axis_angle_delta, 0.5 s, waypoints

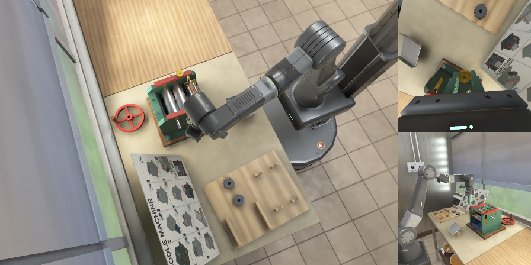R 634 64 198, 1 0 -100, 80 60 1, 28. Base. Camera 729 362 1144, -9 -30 -95, -93 37 -3

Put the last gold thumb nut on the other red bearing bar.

position: -1.2 -9.3 3.9; rotation: 0.00 -0.01 1.00 20.0; gripper: 0.0
base: 0.0 0.0 0.0
